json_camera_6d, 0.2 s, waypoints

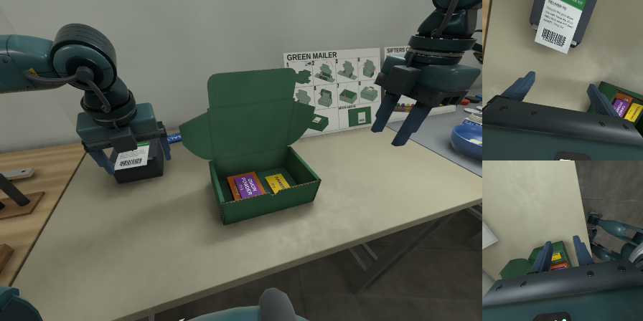R 278 -53 357, -1 78 62, 21 61 -77, 40. L -215 -1 403, -10 61 78, 91 -25 32, 101. Base. Head 9 38. Camera 382, 0 -78 -62
{"right": {"position": [0.278, -0.053, 0.357], "rotation": [0.977, -0.125, 0.172, 0.212, 0.607, -0.766], "gripper": 0.040}, "left": {"position": [-0.215, -0.001, 0.403], "rotation": [-0.394, -0.749, 0.533, 0.914, -0.255, 0.317], "gripper": 0.101}, "base": [0.000, 0.000, 0.000], "head": [0.151, 0.670]}

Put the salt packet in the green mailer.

{"right": {"position": [0.278, -0.053, 0.358], "rotation": [0.977, -0.125, 0.172, 0.212, 0.606, -0.766], "gripper": 0.040}, "left": {"position": [-0.248, -0.029, 0.441], "rotation": [-0.414, -0.750, 0.516, 0.903, -0.266, 0.338], "gripper": 0.101}, "base": [0.000, 0.000, 0.000], "head": [0.150, 0.669]}
